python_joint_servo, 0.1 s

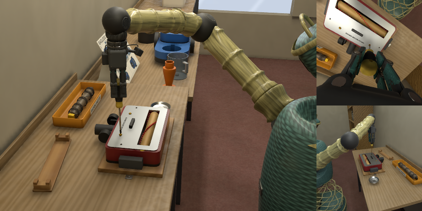R joints 128 37 81 95 122 101 -133, 686 -117 211, 0 1 -100, -21 98 1, 31. Torso joints 403. Camera 432 1051 744, 9 -89 -44, -99 -11 2
arm.servo_j([2.240, 0.639, 1.405, 1.658, 2.131, 1.761, -2.322])
arm.gripper.move(0.031)
torso.move(0.403)

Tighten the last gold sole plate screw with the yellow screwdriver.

arm.servo_j([2.243, 0.642, 1.392, 1.667, 2.133, 1.748, -2.271])
arm.gripper.move(0.021)
